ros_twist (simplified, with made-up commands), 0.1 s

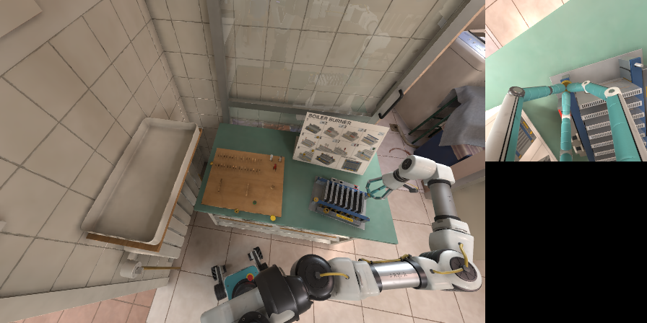R 226 -785 77, 0 0 -100, 2 100 0, 4, tips 0 -8 199, 8 4 199, -7 4 199. Base. Camera 153 -35 993, 47 -18 -86, -36 -93 -1

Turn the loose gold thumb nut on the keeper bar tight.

twist: {linear: {x: -0.001, y: -0.003, z: -0.005}, angular: {x: -0.02, y: 0.01, z: -2.19}}
gripper: {position: 0.012}
thumb: {thumb_x: 0.000, thumb_y: 0.000, thumb_z: 0.000}
index: {index_x: 0.000, index_y: 0.000, index_z: 0.000}
middle: {middle_x: 0.000, middle_y: 0.000, middle_z: 0.000}
cmd_vel: {linear: {x: 0.000, y: 0.000}, angular: {z: 0.00}}
